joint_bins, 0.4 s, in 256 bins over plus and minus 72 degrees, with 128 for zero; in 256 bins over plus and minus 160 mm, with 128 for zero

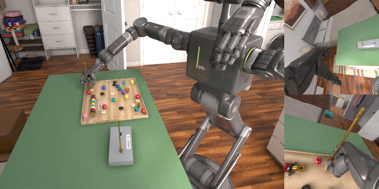R joints 15 95 -41 94 56 -29 82, 426 -601 37, 25 18 -95, 67 -74 3, 3, tips 18 33 107, 18 58 108, 7 44 65, -10 42 58, -22 41 53. L joints 132 53 -76 112 98 -105 60, 362 216 439, 0 0 -100, -100 0 0, 96, tips 15 12 123, 21 -106 124, 4 -106 125, -13 -107 122, -28 -104 102. Torso joints 312. Base. Camera 887 484 643, -55 -66 -51, -77 64 0

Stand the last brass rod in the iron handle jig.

130 134 131 133 136 124 124 1 128 128 128 128 128 128 128 128 128 128 128 127 128 128 128 128 128 128 128 128 128 128 255 128 128 128 128 128 128 128 128 128 128 128 128 128 128 128 128 128 128 128
